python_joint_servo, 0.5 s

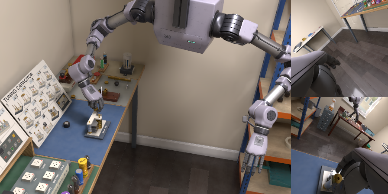R joints -27 57 117 85 -62 -71, 281 -361 104, 1 0 -100, 16 99 0, 25, tips 15 27 124, 22 67 125, 5 66 125, -11 40 65, -27 37 60. L joints -46 62 117 12 -31 51, 328 449 127, 0 0 -100, -100 0 0, 96, tips 15 12 123, 26 -105 124, 5 -106 125, -16 -106 122, -40 -102 103. Torso joints 555. Base. Camera 1492 469 1158, -76 -34 -56, -43 90 4
right.servo_j([-0.479, 0.989, 2.036, 1.476, -1.085, -1.238])
right.gripper.move(0.025)
right.move_thumb(0.015, 0.027, 0.124)
right.move_index(0.022, 0.067, 0.125)
right.move_middle(0.005, 0.066, 0.125)
right.move_ring(-0.011, 0.040, 0.065)
right.move_little(-0.027, 0.037, 0.060)
left.servo_j([-0.798, 1.078, 2.049, 0.215, -0.549, 0.890])
left.gripper.move(0.096)
left.move_thumb(0.015, 0.012, 0.123)
left.move_index(0.026, -0.105, 0.124)
left.move_middle(0.005, -0.106, 0.125)
left.move_ring(-0.016, -0.106, 0.122)
left.move_little(-0.040, -0.102, 0.103)
torso.move(0.555)
base.move(0.000, 0.000, 0.000)

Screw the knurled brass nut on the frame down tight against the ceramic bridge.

right.servo_j([-0.668, 1.058, 2.129, 1.261, -0.719, -0.766])
right.gripper.move(0.005)
right.move_thumb(0.016, 0.040, 0.121)
right.move_index(0.022, 0.062, 0.124)
right.move_middle(0.005, 0.059, 0.123)
right.move_ring(-0.011, 0.040, 0.062)
right.move_little(-0.027, 0.037, 0.057)
left.servo_j([-0.804, 1.087, 2.047, 0.209, -0.543, 0.904])
